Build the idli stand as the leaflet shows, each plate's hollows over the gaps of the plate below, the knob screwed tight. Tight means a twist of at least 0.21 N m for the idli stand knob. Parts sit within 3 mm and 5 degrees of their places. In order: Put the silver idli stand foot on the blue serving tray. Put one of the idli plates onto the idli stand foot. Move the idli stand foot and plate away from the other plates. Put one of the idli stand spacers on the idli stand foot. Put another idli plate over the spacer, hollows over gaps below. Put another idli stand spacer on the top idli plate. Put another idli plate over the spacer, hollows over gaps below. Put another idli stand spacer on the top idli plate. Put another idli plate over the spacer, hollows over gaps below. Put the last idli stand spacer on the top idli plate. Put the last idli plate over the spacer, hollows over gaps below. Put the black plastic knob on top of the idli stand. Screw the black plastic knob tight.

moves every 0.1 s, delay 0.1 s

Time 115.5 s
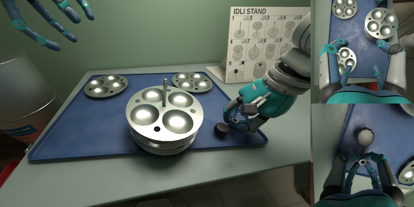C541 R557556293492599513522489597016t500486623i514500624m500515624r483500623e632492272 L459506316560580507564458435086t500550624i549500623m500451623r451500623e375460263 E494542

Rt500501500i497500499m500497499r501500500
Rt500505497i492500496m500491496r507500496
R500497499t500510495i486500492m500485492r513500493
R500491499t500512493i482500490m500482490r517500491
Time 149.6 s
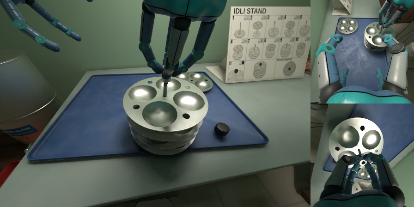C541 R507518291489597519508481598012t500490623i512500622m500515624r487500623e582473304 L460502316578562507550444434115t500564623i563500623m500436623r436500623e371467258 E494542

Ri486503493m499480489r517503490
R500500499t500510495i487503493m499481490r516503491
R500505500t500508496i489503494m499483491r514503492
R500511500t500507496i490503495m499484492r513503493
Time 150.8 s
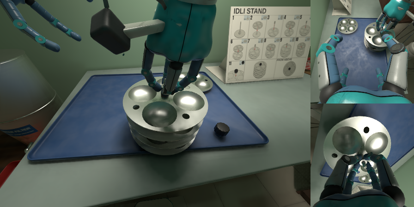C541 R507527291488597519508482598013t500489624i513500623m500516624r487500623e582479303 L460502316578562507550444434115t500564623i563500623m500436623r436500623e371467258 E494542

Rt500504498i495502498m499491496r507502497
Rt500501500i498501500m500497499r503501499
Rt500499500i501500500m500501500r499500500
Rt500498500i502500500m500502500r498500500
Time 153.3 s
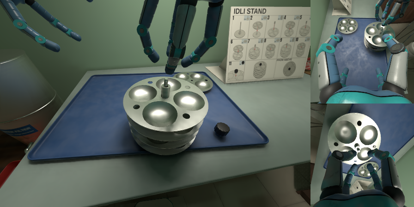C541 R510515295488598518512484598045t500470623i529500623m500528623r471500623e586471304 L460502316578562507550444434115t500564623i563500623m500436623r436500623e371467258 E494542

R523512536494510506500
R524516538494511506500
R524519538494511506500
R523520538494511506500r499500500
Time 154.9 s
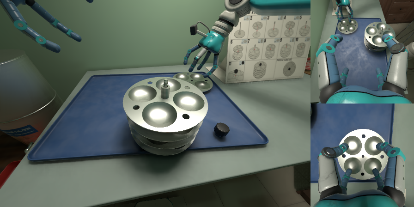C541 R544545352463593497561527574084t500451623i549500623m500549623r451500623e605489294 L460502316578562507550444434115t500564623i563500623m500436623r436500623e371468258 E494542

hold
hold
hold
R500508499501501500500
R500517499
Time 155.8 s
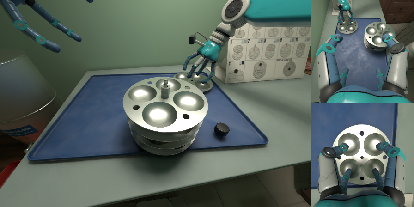C541 R544553352462593498563527573084t500451623i549500623m500549623r451500623e604493293 L460502316578562507550444434115t500564623i563500623m500436623r436500623e371468258 E494542

R500507499
R500505498
R497502497501501499500
R493502494500502499500
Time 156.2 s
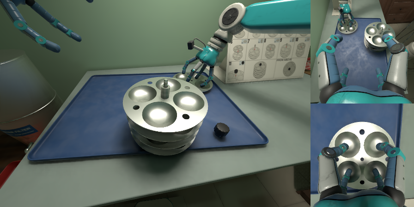C541 R544556352462593499563527573084t500451623i549500623m500549623r451500623e603495293 L460502316578562507550444434115t500564623i563500623m500436623r436500623e371468258 E494542

R487501491500502500500
R481501488500503501500
R475502484500504501500
R471502482500505500500
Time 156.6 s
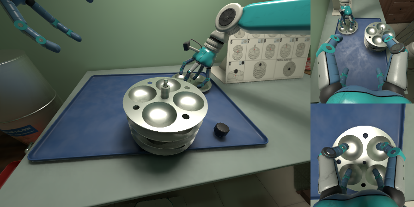C541 R539556350463593500565526571085t500451623i549500623m500549623r452500623e603496293 L460502316578562507550444434115t500564623i563500623m500436623r436500623e371468258 E494542

R467502482500506500500r498500501e492503502
R466502484500506501500
R464502488500506501500
R464502493500506501500r497500501
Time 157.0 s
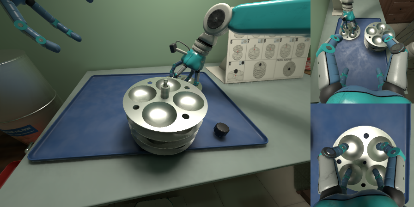C541 R526556343464593504571525566085t500451623i549500623m500550623r452500623e600497294 L460502316578562507550444434115t500564623i563500623m500436623r436500623e371468258 E494542

R467502498500505501500
R472502501500505501500
R479502502r497500501
R485503502501502501500
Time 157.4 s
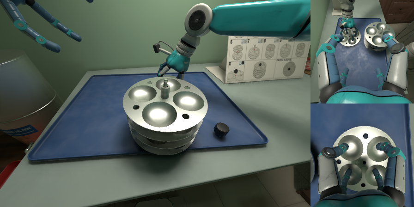C541 R513556342464593505576526560085t500451623i549500623m500549623r451500623e590498296 L460502316578562507550444434115t500564623i563500623m500436623r436500623e371468258 E494542

R492503501
R497503500501501500500
hold
hold
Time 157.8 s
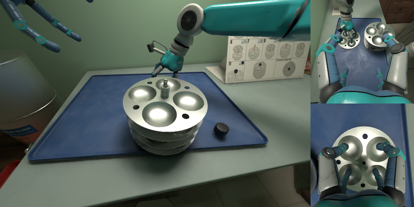C541 R509556343464593506577526558085t500451623i549500623m500549623r450500623e586498297 L460502316578562508550444434115t500564623i563500623m500436623r436500623e371468258 E494542

R499497499r499500501 L508500506
R500490499r500500501 L517502514
R501484500 L526509520
R504482500500500501500r502500499 L529517522e525510527
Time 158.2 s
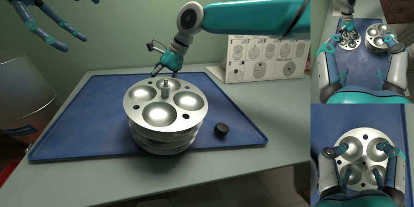C541 R509554343464593506577526558085t500451623i549500623m500549623r449500624e587497297 L464503319579561507550444434115t500564623i563500623m500436623r436500623e373469261 E494542

R509485500500497504500 L528527522501500500500e527514526
R515490501501493507500 L526535521
R520493501501491508500 L525540519
R521493501500491509500e522499493 L524540518
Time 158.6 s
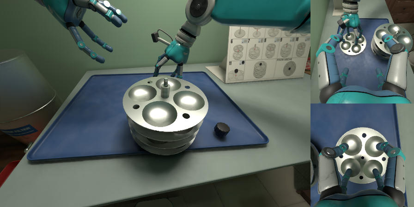C541 R512548343459591505573529562085t500451623i549500623m500549623r451500623e592496297 L476514329579562507550444434115t500564623i563500623m500436623r436500623e385475272 E494542

R521493500500492509500e520500493 L524539519501500500500
R521494501500492508500 L525537519
R520496500500492507500 L524532518
R518497501500493507500 L520526516
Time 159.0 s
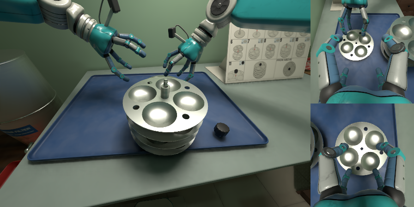C541 R521546344447585500560538571085t500451623i549500623m500549623r451500623e601497293 L486532337579561507550444434115t500564623i563500623m500436623r436500623e399487279 E494542

R514498500500494506500 L515518512
R510498500500496504500 L510511508
L505505504
R501499499
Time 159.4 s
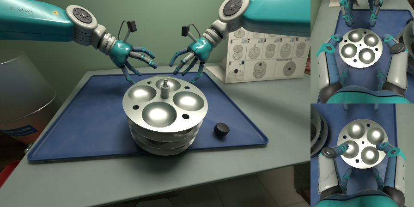C541 R527546344440580495550542575085t500451623i549500623m500549623r451500623e605498291 L493542343579561507550444434115t500564623i563500623m500436623r436500623e410493282 E494542

L500498499
hold
hold
hold
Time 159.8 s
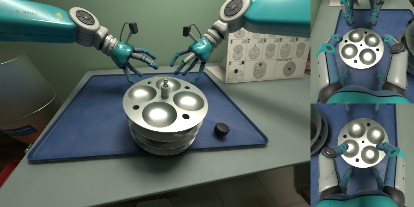C541 R528546344440580495550542576085t500451623i549500623m500549623r451500623e605498291 L494542343578562508550444434115t500564623i563500623m500436623r436500623e411493282 E494542

R500507500500499500500 L502506501
R500515501 L504513502
R499516501500499501500 L504515501
R499512500 L502512499
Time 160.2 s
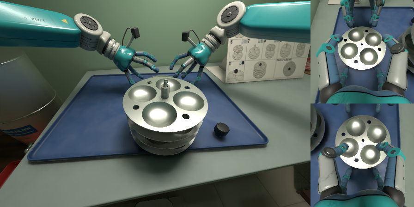C541 R527550345440580494549543576085t500451623i549500623m500549623r451500623e603500291 L495546344578562507550444434115t500564623i563500623m500436623r436500623e413495282 E494542

R499510499 L501509498
R500507499 L500507499
R501505499 L500505500
R500503499 L500503500
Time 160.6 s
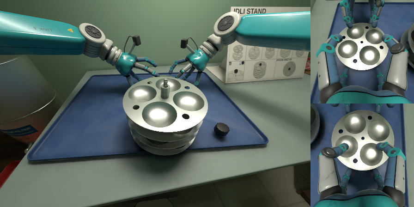C541 R527555345440580494548543576084t500451623i549500623m500549623r451500623e602502290 L495551344578562508550444434115t500564623i563500623m500436623r436500623e415498281 E494542

R500503499 L500502499m500501500
hold
hold
R498501499 L502501500
R496500499m500501500r498500501 L504500500
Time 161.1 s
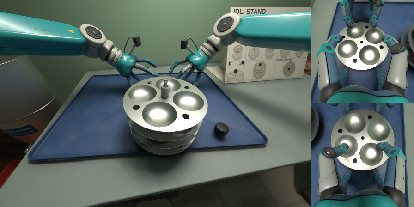C541 R527555345440580494549543576084t500451623i549500623m500549623r452500623e601503290 L495551344578562507550444434114t500563623i563500623m500437623r437500623e416498282 E494542

R495500498500500500500 L506500500m500499500
R495500498 L506500500r499500499
R495500498m500501500 L506500500
R494500498 L506500499
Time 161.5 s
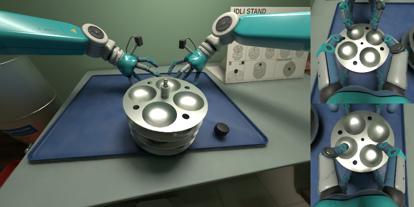C541 R526555345440580494549542576085t500451623i549500623m500549623r452500623e601502291 L496551344578562507550444434114t500564623i563500623m500437623r437500623e417498282 E494542

R493500498r498500500 L506500499r499500500
R492500498 L507500499
R493500498500500501500r498500500 L507500499501500499500
R494500499500500503500 L507500499501500497500
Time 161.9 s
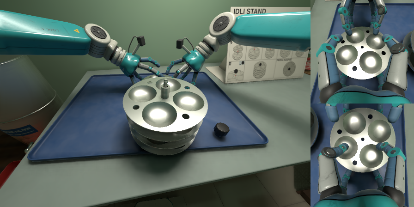C541 R523555345440580494549542576085t500451623i549500623m500550623r451500623e599503291 L498551345578562508551444434114t500563623i563500623m500436623r436500623e419498282 E494542

R494500499500500505500 L506499499501500495500r499500501
R495500498500500506500 L504499500501500494500
R496500498500500507500 L504499500501500493500
R496499498499500508500m500499501 L504500499501500493500
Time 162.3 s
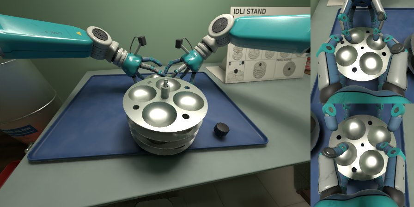C541 R521554344436577494547545576086t500451623i549500623m500550623r450500623e599504290 L500550345582557508547442434115t500563623i563500623m500435623r435500623e420500282 E494542

R496499498499500506500m500498501r499500501 L505499499501500494500m500501501
R496499498500500504500 L504498499501500496500r500500501
R498497499500500501500 L502497499501500499500r501500500
R501495499500500499500m500499500 L499494499500500501500m500502500
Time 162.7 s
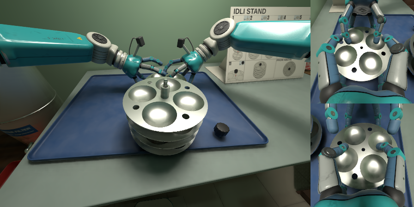C541 R520554344430571493543549576085t500451623i549500623m500550624r451500623e599506289 L502550345586551508543439433115t500564623i563500623m500435623r436500624e421503280 E494542

R502490499501500496500 L498489499500500504500r500500499
R503485499501500494500 L497486499500500506500
R503480499501500492500r501500500 L497481498500500508500
R502477499501500492500 L497477499499500508500
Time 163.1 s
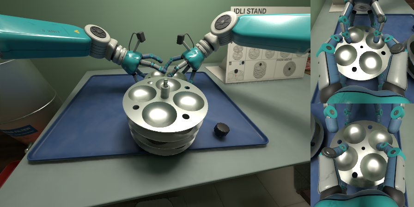C541 R521551344434575493545547576084t500451623i549500623m500549624r450500624e600503290 L501547345583555508546441433114t500564623i563500623m500437623r436500623e419499282 E494542

R501476499501500495500m500499499r501500499 L499477499499500505500m500499500r501500500
R500479499e504486505 L500480498500500502500
R500483499 L500483499
R500487499 L500487499
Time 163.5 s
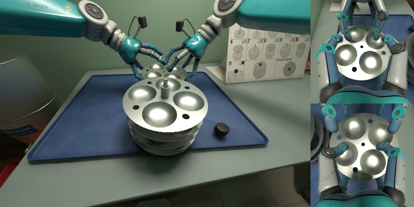C541 R522542344440580494549542576084t500451623i549500623m500548623r451500623e602497293 L500538345578562508550445434114t500564623i563500623m500436623r436500623e415491284 E494542

R500493499m500501500 Lr501500501
L500496499
L500498499
hold
hold
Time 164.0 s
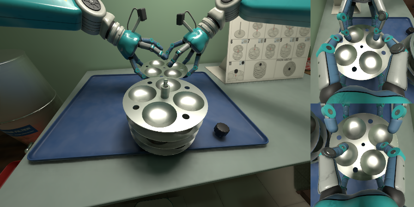C541 R522539344440580494549542576085t500451623i549500623m500549623r450500623e602495293 L500535345578562508550445434115t500564623i563500623m500436623r436500623e414489285 E494542

R500488499 L500488499
R500476499m500500501 L500477499m500501500
R500465499500499500500 L500466499r501500500
R500460497499499500500 L500461497
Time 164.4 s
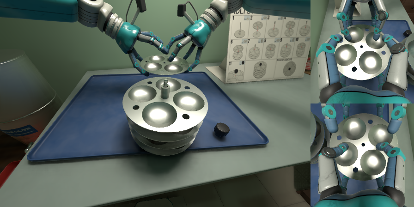C541 R522532344440580494549542576085t500451623i549500623m500550623r450500623e603493294 L500529344578562508550444434114t500564623i563500623m500436623r436500623e413486285 E494542

R499458491 L500458491499499500500e488473502
R499461482 L499461482e482471499
R498472470 L498473470e476478494
R497485461499499500500 L497486461
